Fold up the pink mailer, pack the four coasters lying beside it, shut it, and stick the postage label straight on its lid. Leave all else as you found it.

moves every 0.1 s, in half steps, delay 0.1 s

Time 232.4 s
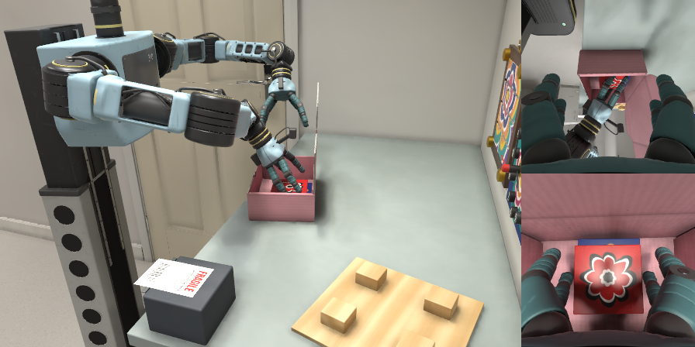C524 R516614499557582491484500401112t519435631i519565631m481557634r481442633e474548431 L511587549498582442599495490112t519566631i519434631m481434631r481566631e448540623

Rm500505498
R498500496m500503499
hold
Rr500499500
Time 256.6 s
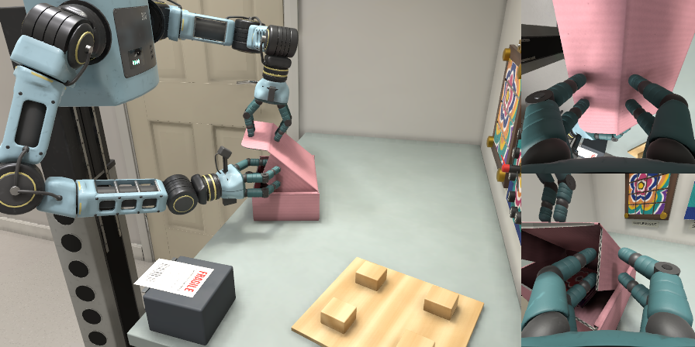C524 R500595472591501542542506409026t518479631i519520631m481521630r481479631e385570416 L498577498477597502597523492050t518532631i519466632m481467631r481532631e488526570

R498500502r500499500 L498496500500500504500i500501499
Ri500501500
R488500501498496500500
R468498504498492500500e494482468
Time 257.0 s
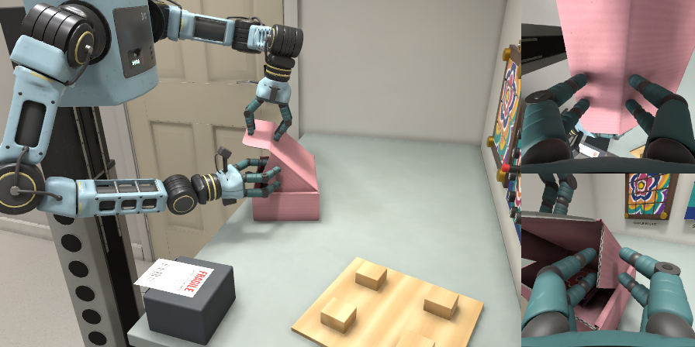C524 R500595473591501542542506409027t518478631i519521631m481521631r481479631e385570417 L498576498474597502596526492049t518532631i519467631m481467631r481532631e488526569

R452498499496488500500e492470447
R447496488496488500500e494462435 Lm500501500
R456494465e503452424
R472490440498494500500e514444417
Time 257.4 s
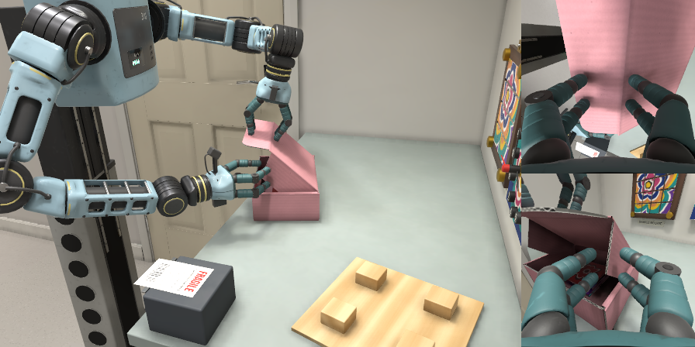C524 R493595472588502547547504412027t518478631i519522631m481521631r481478631e384566410 L498576498474597502596526492048t518532631i519467631m481467631r481532631e488526569

R497484432501498512500e511446429 L492510501500500496500
R524474442503498536500e499464460 L482524503501500488500
R543464461504498558500t500502499i500497499m500498499r500503499e486498503 L470538506500500478500
R550458471505496571500t500505499i500492498m500492498r500509498e494528536 L463546507498500470500
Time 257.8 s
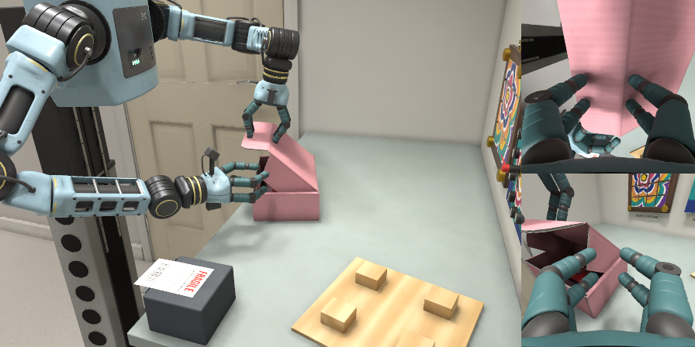C524 R494592461586511549548511413027t518478631i519522631m481521631r481479631e385558398 L496579498478597502597522492048t518532631i519467631m481468631r481532631e488527570

R550454475505496575500t500501500i500497500m500498500r500503500e523544540 L463548507496500468500
R550456473505496577500t500504499i500493498m500494499r500507498 L468546506496500468500
R552462474505498577500t500499501i500503501m500503501r500496501 L480528503
R556466476503498574500m500503501r500496501 L498502500500500498500
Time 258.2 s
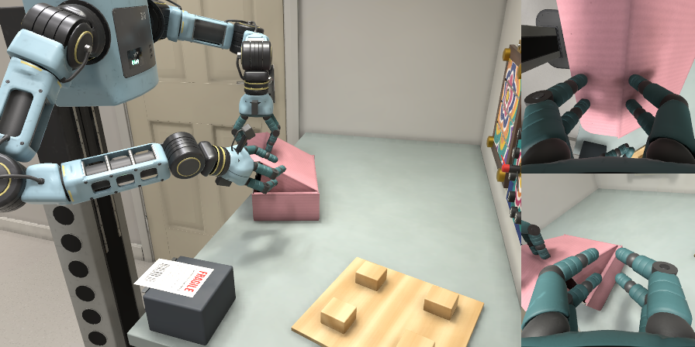C524 R502586457573544552541533415018t518482630i519516630m481516630r481485630e388563402 L491587498496600501600504492049t518532631i519467631m481468631r481532631e486529573

R559474484503498568500i500504501m500503501r500496501 L518474499501500518500
R563484494502498558500m500501501 L530456500504500534500
R565500513501498546500t500502500i500497500m500498500r500503500 L536444499501500536500t500497500i500504500m500504500r500496500
R568518531498498532500t500505498i500492498m500493498r500508498 L534436498502500532500t500493499i500510499m500510498r500490499
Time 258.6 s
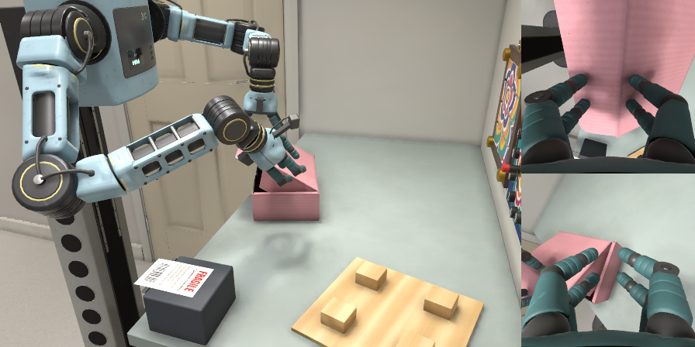C524 R513583455551567554526548416023t518481631i519519631m481519631r481481631e411565400 L494583498486599502599514492049t518532631i519467631m481468631r481532631e487528573

R573532545498498522500t500502500i500498500m500498500r500502500 L534428498501500520500t500487497i500519496m500520495r500481496
R574542553497498514500t500499501i500501501m500501501r500498501 L534422498t500479494i500530490m500530489r500470489
R576548557497498508500t500499501m500502501r500497501e586506566 L528424498t500484495i500523492m500523492r500477492
R576552559498498506500e579502570 L516430499500500498500t500506503i500490504m500490504r500510504
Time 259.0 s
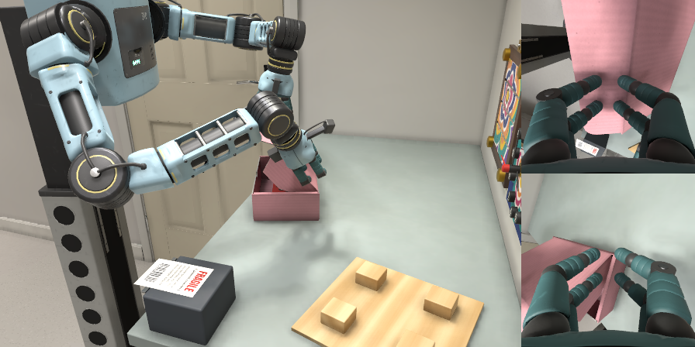C524 R525589461540573555521551416018t518482631i519516631m481517631r481484631e430565407 L500571498475597502596525492009t518515627i519490626m481491625r481510625e488524569

R578554562498498506500i500500501r500500501e579496574 L498444502500500496500t500510505i500484507m500484507r500516507e506464500
R578554562498498506500i500499500 L474462504499500492500
R572554561498498504500t500503499i500496499m500497499r500503499 L453478507499500490500t500500501i500496502m500496502r500504502
R560552562498500504500t500501500i500499500m500499500r500501500 L439486508499500488500
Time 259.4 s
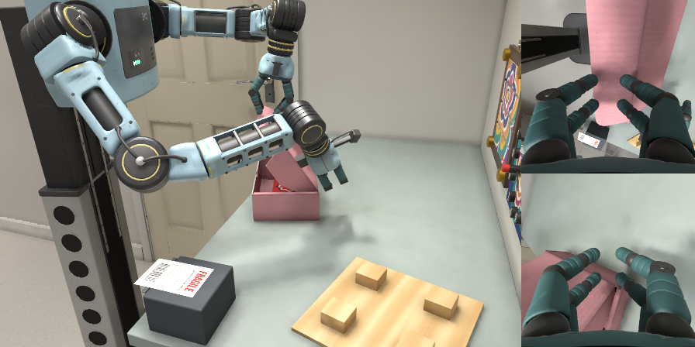C524 R538598471536576555520551416018t518483631i519517631m481517631r481483632e443564418 L500562498478597502597523492026t518522631i519479631m481479631r481521631e489518568

R542550565498500502500 L431490507499500488500t500497499i500503499m500503499r500496499
R521546566i500501500 L429492507499500486500t500490497i500515495m500515495r500485495
R503544566 L429492505499500488500t500495500i500504500m500504500r500495500
R491544568 L429494505499500488500i500502501m500502501
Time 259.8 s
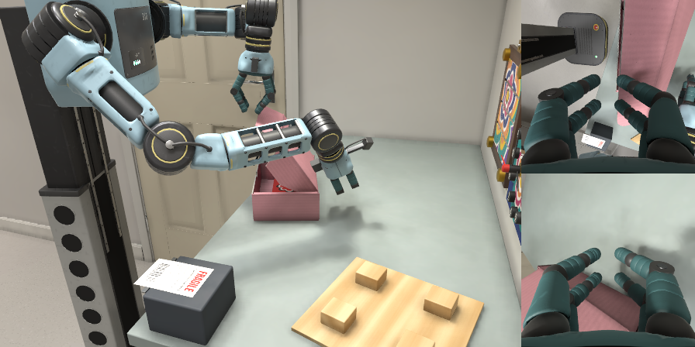C524 R545606482534577554519551416016t518484631i519516631m481516631r481484631e453561429 L489561499486599501599514492012t518515629i519486629m481486629r481514629e489517572

R486536557 L442494504499500490500t500497499i500505499m500504499r500495499
R490522535 L464496503t500501501i500498501m500498501r500501501
L484498503t500495499i500507498m500507498r500492498
Lt500502502i500497502m500497502r500504502
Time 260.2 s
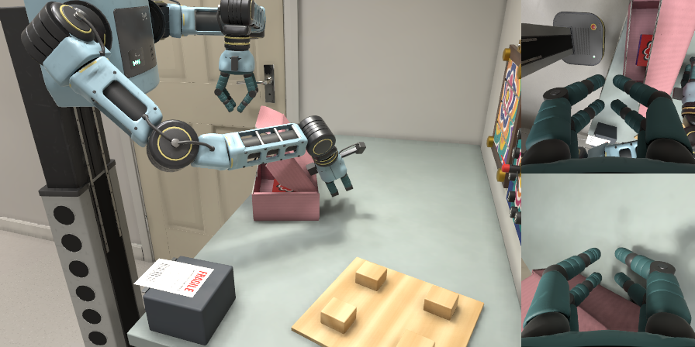C524 R544611491534577554519551416016t518484631i519516631m481516631r481484631e453562435 L481560499491600501599509492010t518514630i519488630m481487630r481512630e489517574

Lr500504501
Lt500503501
R496498502 L500500500500500502500
R490498503 L516504499501500508500
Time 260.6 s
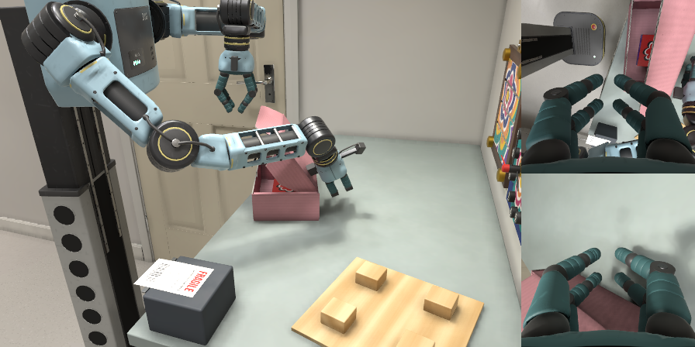C524 R544611491535577554519551416016t518484631i519516631m481516631r481484631e453562435 L481560499491600501599509492012t518515631i519486631m481486631r481515631e489517574

R482498503500498500500 L532512498503500516500i500499500
R476498504 L540520497503500516500
R476500504 L534526496501498512500
R482500503 L522528498500498504500
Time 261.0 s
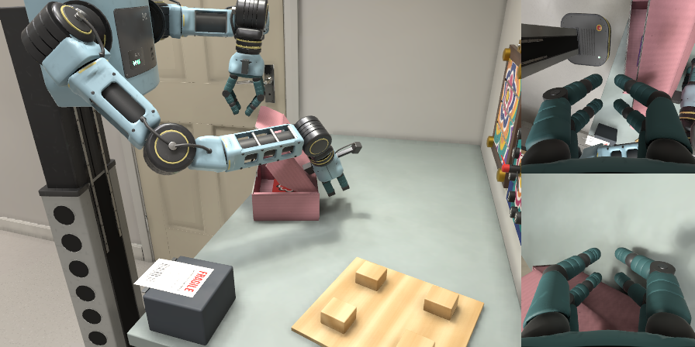C524 R542611491534577554520551416016t518484631i519516631m481516631r481484631e451563434 L486562499483599502598517493013t518515631i519485631m481485631r481515631e489518573

L508530499498500496500
L496532502499500490500
L486536501499500484500
R498498500 L486542501499500482500
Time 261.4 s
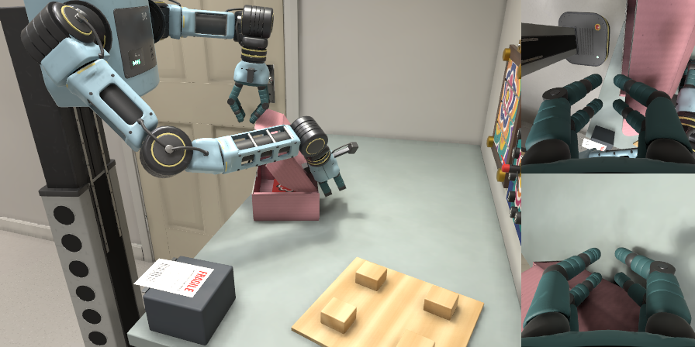C524 R540611492534577554520551416016t518484631i519516631m481516631r481484631e450564433 L487567499485599501599515493012t518514631i519485631m481485631r481514630e488520573

L488544501497500482500
L490544501497500484500t500502500r500502501
L492544501499500484500
L496546500499500484500
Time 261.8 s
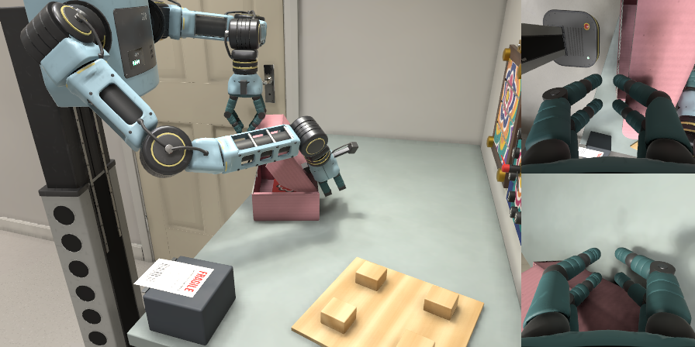C524 R540611492534577554520551416016t518484631i519516631m481516631r481484631e450564433 L486574499495600500600505493012t518514631i519485631m481485631r481514630e488522575

L500546500499500484500t501503501
L506546500499500486500r500503502
L510544501499500488500
L514542499499500490500t500503501r500503501
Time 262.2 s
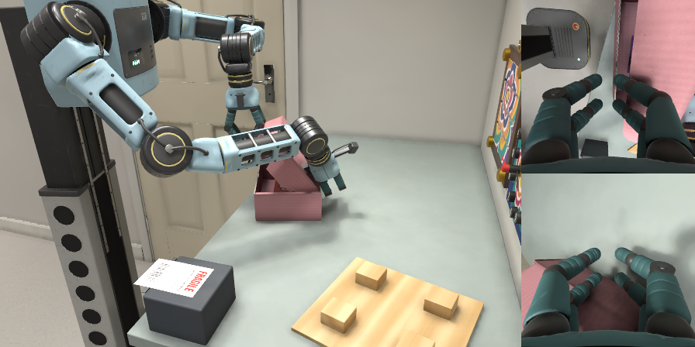C524 R540611492534577554520551416016t518484631i519516631m481516631r481484631e450564433 L486582499504600500600496493013t519514631i519485631m481485631r481514631e487525575

L518540499499500490500t500503501r500503501
Rr500500499 L522538500499500488500r500503501
L524538500499500488500
L526534498497500482500
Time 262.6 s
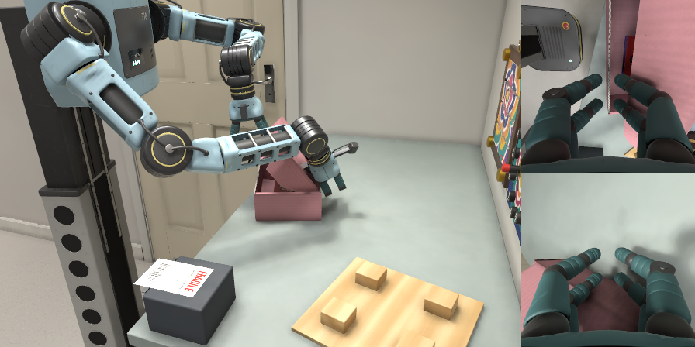C524 R540611492534577554520551416016t518484631i519516631m481516631r481484631e450564433 L490589499510599500599490493014t519515631i519485631m481485631r481515632e487527575

L526532498498500478500t499502501r500503500
L522524498498500478500
L516518499499500482500r500502500
Rr500499501 L504506500499500492500
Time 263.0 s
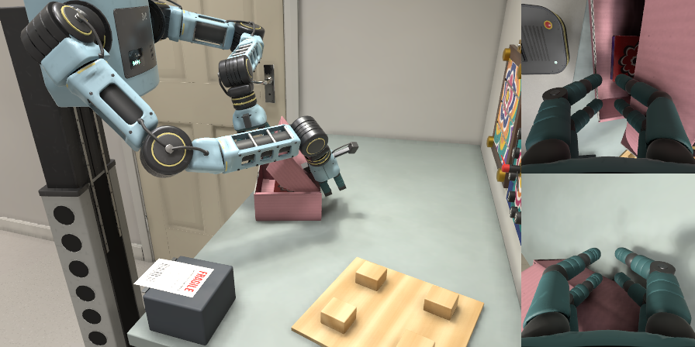C524 R540611492534577554520551416016t518484631i519516631m481516631r481484630e450564433 L494594498522598499597478493015t518516632i519485631m481485631r481516631e486529574

L490496501500500504500r500501500
L470480502501500520500
L454466503502500530500t501500500
L448452504502500532500r500500499
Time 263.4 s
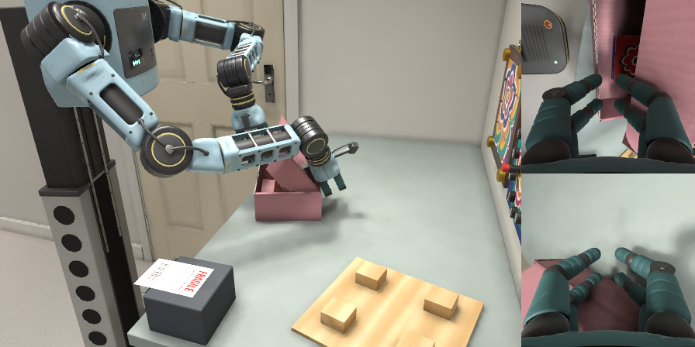C524 R540611492534577554520551416016t518484631i519516631m481516631r481484631e450564433 L492593499519598499598481493015t518516632i519485631m481485631r481517631e486529575

L452440505502500526500r500499500
L460432503502502522500t500499499
L470426502503502520500
L482424501503502518500
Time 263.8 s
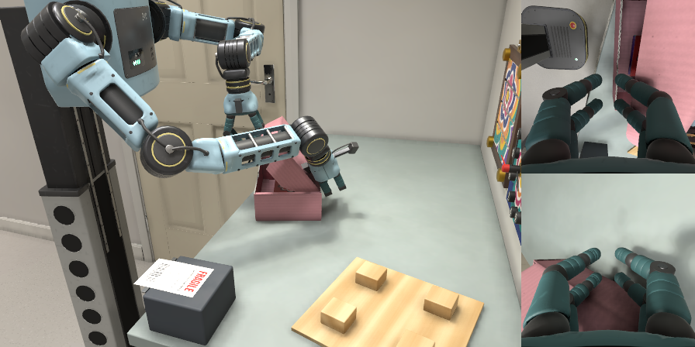C524 R540611492534577554520551416016t518484631i519516631m481516631r481484631e450564433 L485583499504600500600496493014t519515631i519485631m481485631r481516631e487527575

L492422499501500516500
L500420500501500512500
L506424500501500508500
L504446500502500506500
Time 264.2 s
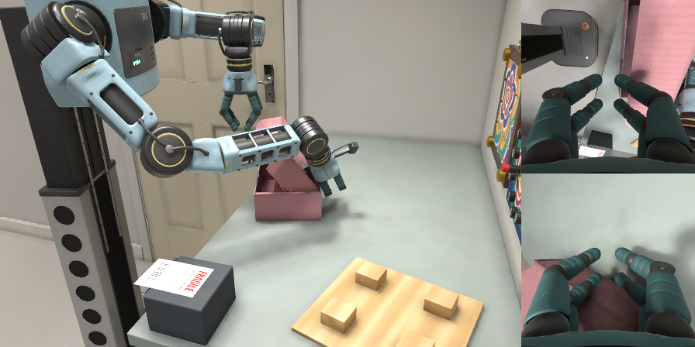C524 R540611492534577554520551416016t518484631i519516631m481516631r481484631e450564433 L484570499496600500600504493014t519515631i519485631m481485631r481516631e488522575

hold
L498490500
L498496500
hold
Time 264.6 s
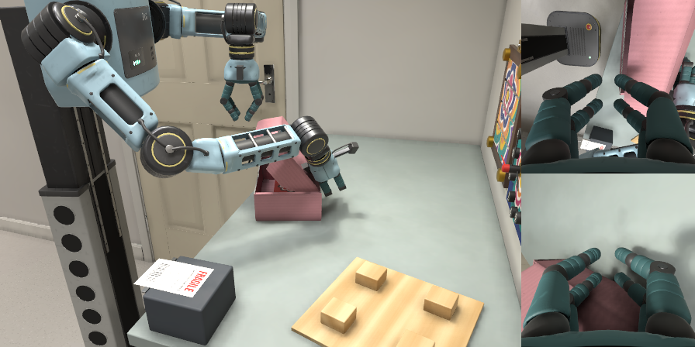C524 R540611492534577554520551416016t518484631i519516631m481516631r481484631e450564433 L484565499494600501600506493014t519515631i519485631m481485631r481516631e488520574

hold
L514504499500500502500t500503500i500497500m500497500r500503500
L528508498500500504500t500506500i500494500m500494500r500506500
L540512497500500506500t500506500i500494500m500494500
L544514497502500506500t500505500i500494500m500494500r500505500
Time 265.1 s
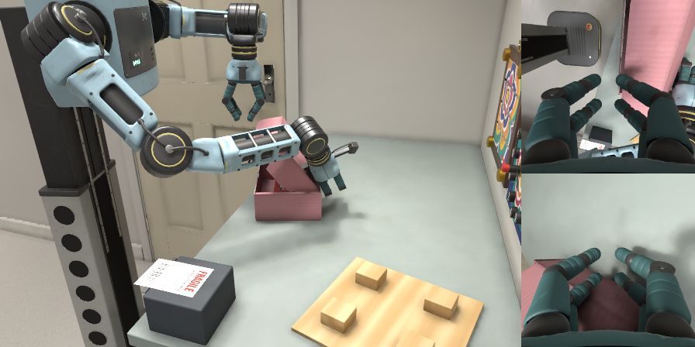C524 R540611492534577554520551416016t518484631i519516631m481516631r481484631e450564433 L486565499493600501599507493019t519518631i519483631m481483631r481518631e488520574

L546514497502500506500t500505500i500494500m500494500r500505500
L546512497502500506500t500505500i500494500m500494500r500506500
L546512497500500506500t500506501i500494500m500494500r500506500
L546512497500500506500t500505501i500495500m500495500r500505500
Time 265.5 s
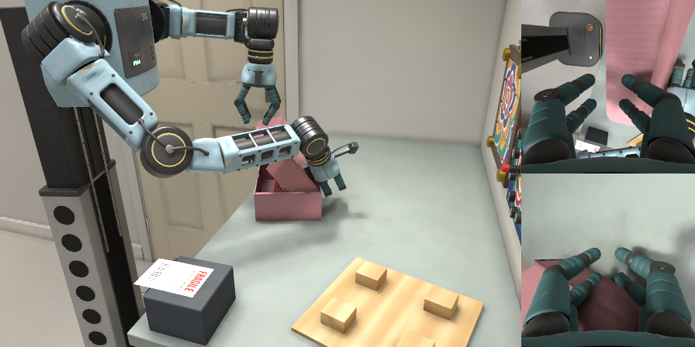C524 R540611492534577554520551416016t518484631i519516631m481516631r481484631e450564433 L494568498488599502599512493033t519525631i519476631m481476631r481524631e489521572

L544512497500498506500t500506500i500494500m500494500r500506500
Rr500500499 L540514497
L530522496500500504500
L518530497
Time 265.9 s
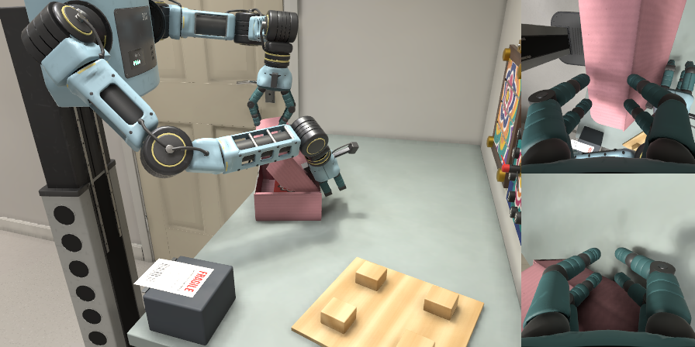C524 R540611492534577554520551416016t518484631i519516631m481516631r481484631e450564433 L502570498484599501598516493045t519531631i519470631m481470631r481530631e489521570

L506538500500500496500m500499500
L498540502499500488500
Rr500500501 L490540501498500472500
L484538501497500460500
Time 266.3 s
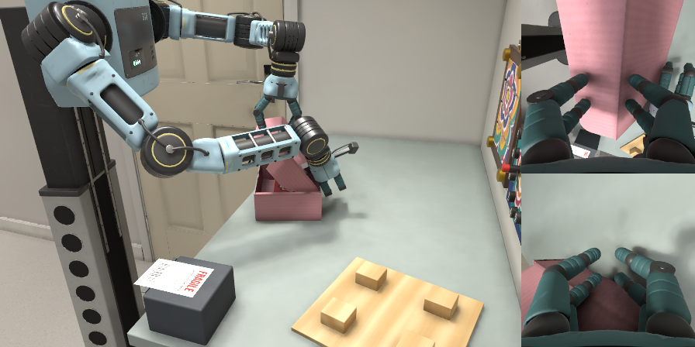C524 R540611492534577554520551416016t518484631i519516631m481516631r481484630e450564433 L504576498485599501599515493047t519532631i519468631m481468631r481532631e489523569

L482538503497500454500r500501500
L482538501495500454500
L488540501495500458500e497502514
L492540499497500464500e497506508
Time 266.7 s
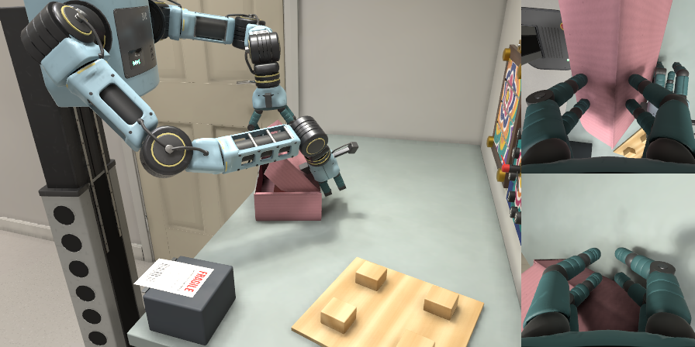C524 R540611492534577554520551416016t518484631i519516631m481516631r481484631e450564433 L503582498509600500599491493048t519532631i519467631m481467631r481532631e488525573

L498540500498500472500i500500499
L502538500497500480500
L508540499499500486500
L510540499499500490500i500501500
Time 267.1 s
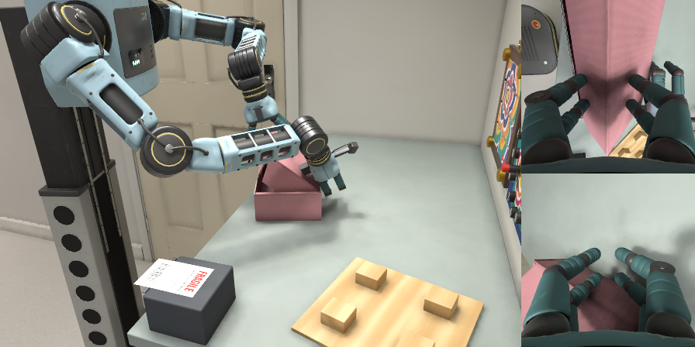C524 R540611492534577554520551416016t518484631i519516631m481516631r481484631e450564433 L503589498527596499596473493049t519532631i519467631m481467631r481532631e487526574

L502538500499500486500
Rr500499500 L492536501499500484500i500502500m500502499
L484530501498500494500m500503499
L482524503501500508500i500503500
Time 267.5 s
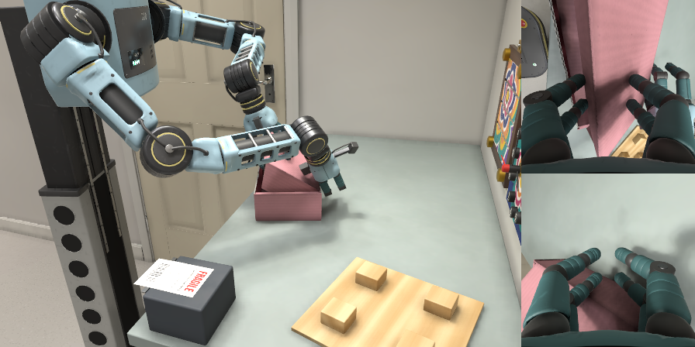C524 R540611492534577554520551416016t518484631i519516631m481516631r481484631e450564433 L503595498534594498594466494050t519533631i519466631m481466631r481533631e487529574

L482516503502500526500i500502500m500503500r500498499
L484510503503500538500t500494500i500507500m500507500r500491499
L486504501503500544500t500492499i500509499m500509499r500488498
L486504501503500544500
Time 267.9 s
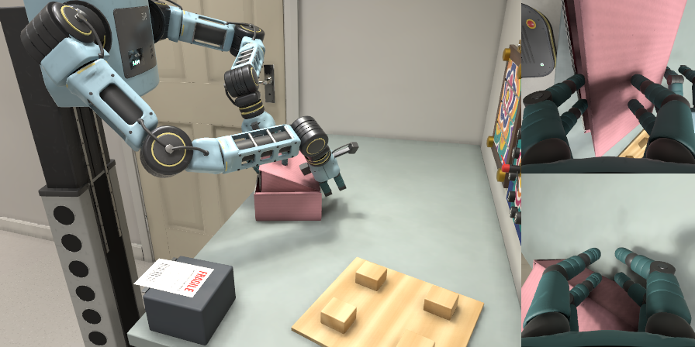C524 R540611492534577554520551416016t518484631i519516631m481516631r481484631e450564433 L501598498525597499597475494053t519535631i519465631m481465631r481535631e486530573

L486512501501500538500i500509499m500509499r500490499
L486522501502500528500t500493499i500510499m500509499r500490499
L490532501501500518500i500510498m500510498r500490498
Rr500501500 L492534499t500496500i500507499m500507499r500492499
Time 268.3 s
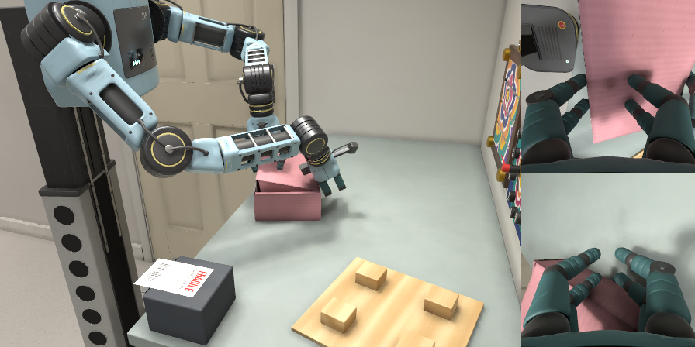C524 R540611492534577554520551416016t518484631i519516631m481516631r481483631e450564433 L498600498505600500600495493045t519530630i519469631m481469631r481530630e486532573

L496524500t500499500i500503499m500503499r500497500
L496514500t500497500i500503500m500503500r500498501
Lt500506501i500494501m500494501r500509502
Lt500507501r500509501
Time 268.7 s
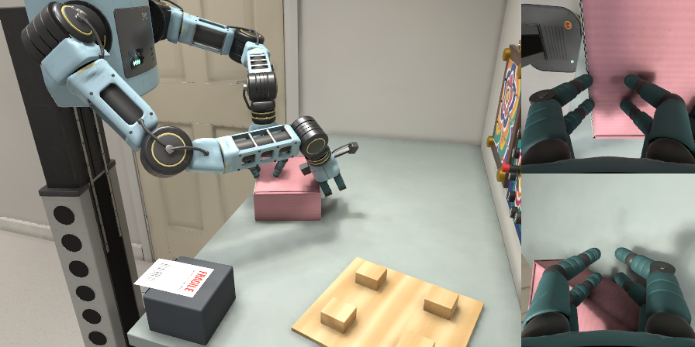C524 R540611492534577554520551416016t518484631i519516631m481516631r481484631e450564433 L498604498501600500600499494036t519527630i519474630m481474630r481524630e485534572

Lt500508501i500494501r500510501
Lt500506500r500509500
Lt500505501r500507501
Lm500499500
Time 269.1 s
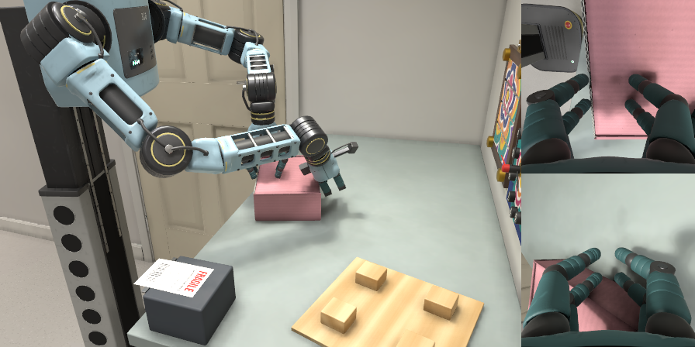C524 R540611492534577554520551416016t518484631i519516631m481516631r481484631e450564433 L497604498501600500600499494048t519533631i519469631m481469631r481532631e485534572

R508496497 L498494500t500502501
R527488488e523482516 L498486500
R538474475e531474510 L500478500t500499500r500499500
R535456460e528474496 L498472502t500497499r500497499
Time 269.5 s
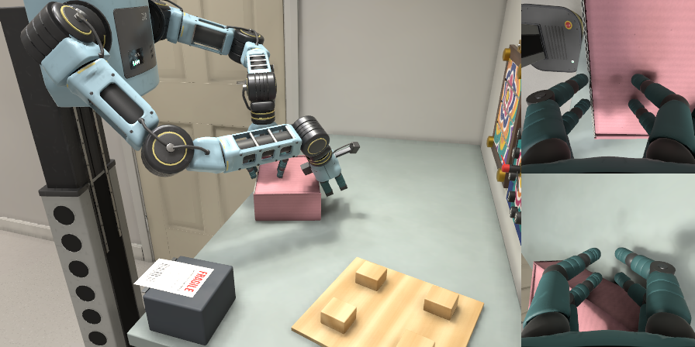C524 R542611491534577554520551416016t518484631i519516631m481516631r481484631e451563434 L497604498500600500600500494051t519536632i519468631m481468631r481536632e485534572

R522438443e518480473 L498472502500502500500r500496499
R509420430e507484456 L498470502
R495410421e498488446 L500472502500504500500r500498500
R486410419502502498500 L502474506500508500500
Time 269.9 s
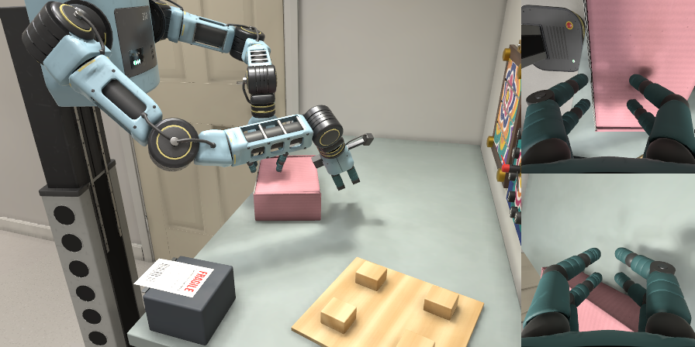C524 R547602483534577554520551416016t518484631i519516631m481516631r481484631e454560431 L497599498500600500600500493048t519533631i519468631m481468631r481533631e486532573

R465422423506508496500i500501500r500499500 L505478510498514500500t500499500
R439440430513520491500 L509480515498520498500
R406460437519532487500t500499500m500501500e376552431 L513484521498524498500
R380478444527542482500i500501500r500499500e332562440 L514486525498528498500
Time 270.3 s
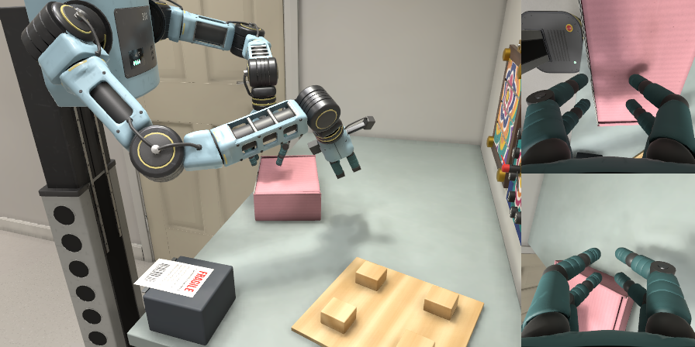C524 R542589470539574555517553417017t518484631i519517631m481516631r481484631e448561419 L499595500500600499599500486048t519532631i519468631m481468631r481532631e486530575

R361490450532548478500t500498500i500501500m500502500r500499500e299556454 L516488527496530498500
R353494454534550476500t500499500r500499500e279540475 L518488527496532496500
R349494455534552476500t500499500i500501500r500498500e267518500 L520488527496534496500i500501500m500501500r500499500
R351494456534552476500i500501500e264492528 L520488529496534496500
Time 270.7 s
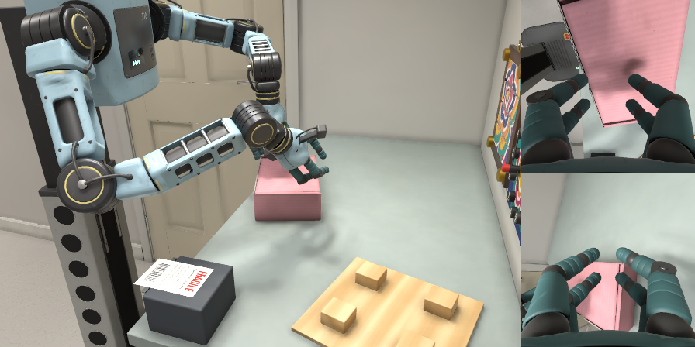C524 R522586460561560553503565424019t518482631i519517631m481518631r481483631e417571411 L501593504501600497595498470048t519532631i519468631m481468631r481532631e485528579

R351496456534554476500t500499500i500502500m500501500e264464552 L520488529496534498500
R351496456534554476500 L518488529496534498500
R351496454534556476500t500498500m500502500r500499500 L518488529496534498500t500499500r500499500
R353496452532556476500t500499500i500501500 L520488529496532496500
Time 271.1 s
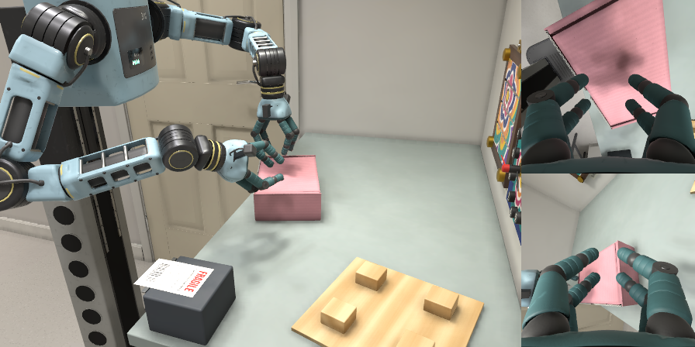C524 R498585453582540541492579439022t518481631i519519631m481519631r481481631e378567417 L505591508502600495587496451047t519532631i519469631m481469631r481532631e484526584

R379496457527548480500m500501500 L516490523498526496500
R424498471 L511492515500516498500
R465500484t500499500i500501500m500501500r500499500 Lm500501500
R481500491504508496500 L502498502500504500500
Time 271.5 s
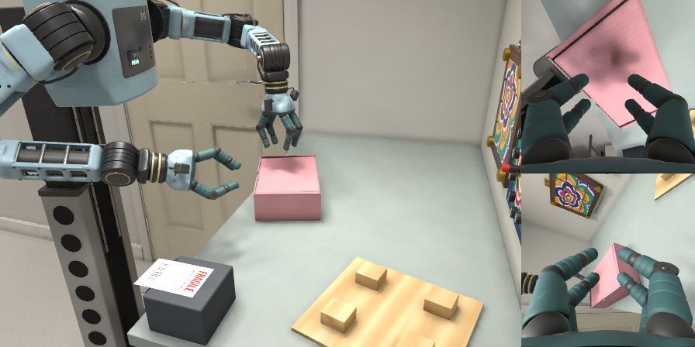C524 R478583446594525523487589455024t518480631i519520631m481520631r481480631e354548420 L508590512503600493578493438046t519531631i519469631m481469631r481531631e483524588

R476494496507508492500e497466462 L502498504500506500500
R468488500511510489500e539440374 L501498508498508498500
R462498493511514493500e598422308 L501496508498508498500
R459510481506518500500e638422305 L504496506498508498500
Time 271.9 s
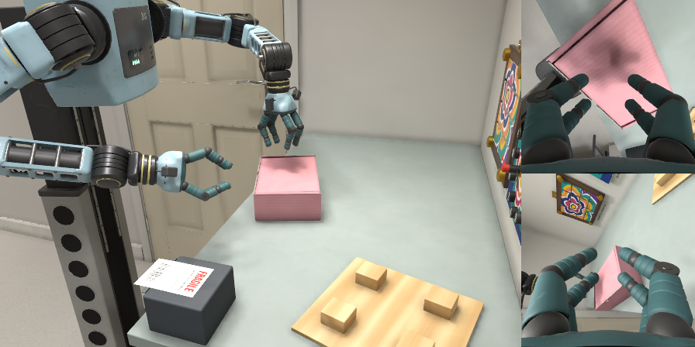C524 R475582445596520520490591460025t518479631i519521631m481521631r481480631e354542413 L509589513503600492576493436046t519531631i519469631m481469631r481531631e483524589

R460516475504518502500e613440368 L506496504500508500500
R459510479504516500500e569460431 L506498506500508500500
R457502485506516494500i500501500r500499500e542480467 L503496510500510500500
R427496481515526489500e523486484 L505492518498516498500
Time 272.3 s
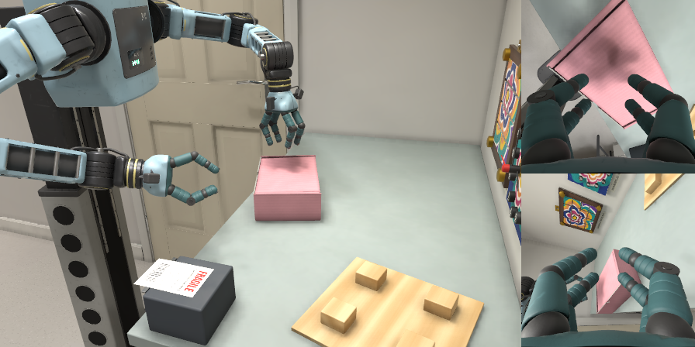C524 R469583441597519512487593465025t518479631i519521631m481521631r481480631e372531387 L510589513503600492573492432046t519531631i519469631m481469631r481531631e482524590

R396496471523540482500t500499500m500501500e506496494 L510490523496524498500i500501500m500501500r500499500
R370494461530548478500i500501500e494504506 L516490525496530498500t500496500i500507499m500506499r500494499
R363494458532552476500t500498500i500501500m500502500r500499500e489518513 L518490527496532498500t499500500i500501500m500501500r500499500
R369498453532550478500t500499500m500501500e493520512 L520488529496532498500t500499500
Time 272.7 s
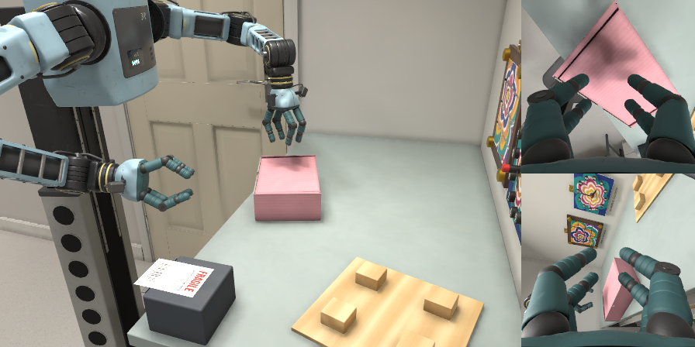C524 R454583436599511495488597477027t518479631i519521631m481521631r481479631e375529385 L511588517502599490564491424044t519530631i519470631m481470631r481530631e481523592

R385506448529546484500e502520506 L520488529496532498500i500498500
R414518438526536494500e523510492 L520488529496534496500
R445534426522528506500e544496475 L520488527496534496500
R474548412519518517500e567480463 L518486527498534496500
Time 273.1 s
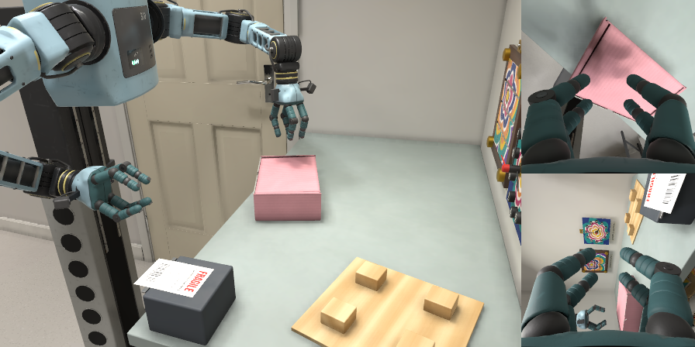C524 R434584427595506471493600497029t518478631i519522631m481522631r481478632e375531385 L515586521502599487549488413043t519530631i519470631m481471631r481530631e479522596

R497558404514510525500e575466459 L520488527498532498500
R510564409512504527500 L518488527498532498500
R516568421510502525500 L520488529496532498500i500501500m500501500r500499500
R518572445507502517500 L518488529496534498500
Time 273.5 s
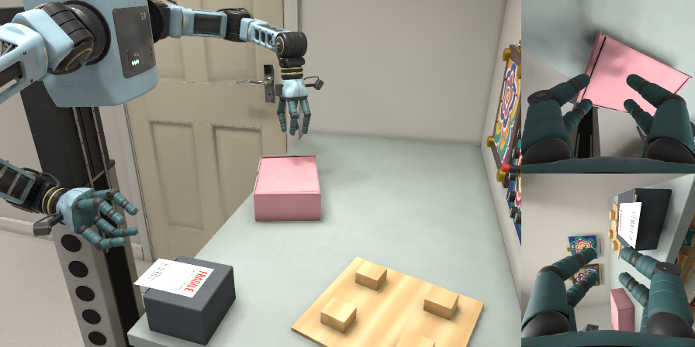C524 R432593412592519466482598506029t518478631i519522631m481522631r481478632e387527379 L518584526501599485531486406043t519530631i519470631m481471631r481530631e478520598

R516572467 L516488529496532498500
R511554485502502504500 L513490521498524498500
L505494512
R502510500
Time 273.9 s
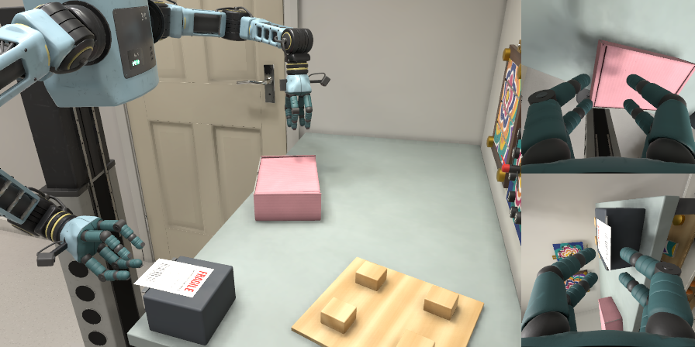C524 R435605404590526466475596509029t518478631i519522631m481522631r481478632e387528379 L521582530499599483513484402042t519530631i519471631m481471631r481529631e477520600

hold
hold
hold
R514498495t500503499i500496499m500497499r500504499
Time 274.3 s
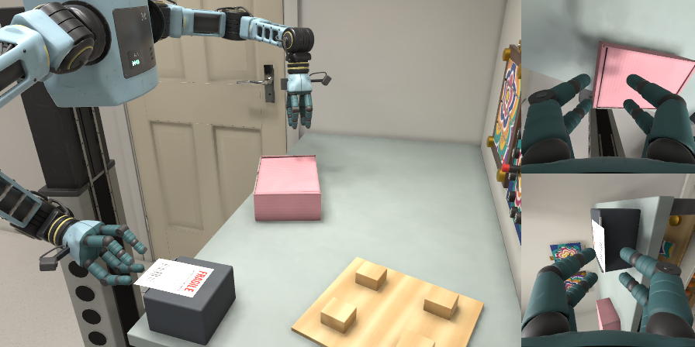C524 R436606404590527465474596510029t518478631i519522631m481522631r481478632e387529380 L522582531499599483511484402042t519530631i519471631m481471631r481529631e477520600

R531500488t500506498i500491497m500492498r500509497
R541500485t500501500i500498500m500499500r500502500
R539500485t500503500i500495499m500495499r500506499
R533500488t500502501i500498501m500498501r500502501
